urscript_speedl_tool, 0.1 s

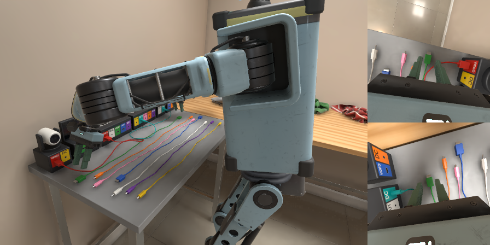R -12 454 1269, 20 91 37, 87 1 -49, 32. L -348 453 662, -21 91 -36, -88 -1 48, 32. Base. Camera 1320, 1 39 92, 100 -4 0

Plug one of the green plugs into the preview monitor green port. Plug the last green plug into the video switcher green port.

speedl(in_tool([-0.014, -0.001, 0.044, 0.00, 0.00, 0.00]), a=5) # right
rq_move(181) # right
speedl(in_tool([-0.010, 0.003, 0.035, 0.00, 0.00, 0.00]), a=5) # left
rq_move(181) # left
set_base([0.000, 0.000, 0.00])
